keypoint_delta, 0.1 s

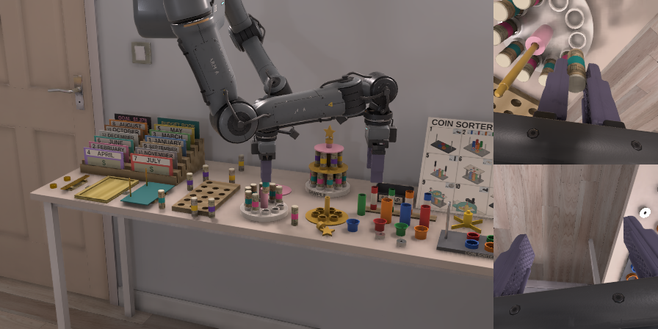R 315 537 1516, 0 100 0, 9 0 100, 94. L 55 678 1865, 0 100 4, 6 4 -100, 19. Base. Camera 824, 0 32 95, 100 1 0

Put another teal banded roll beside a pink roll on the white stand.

L500519500500500504500501495 B500500500
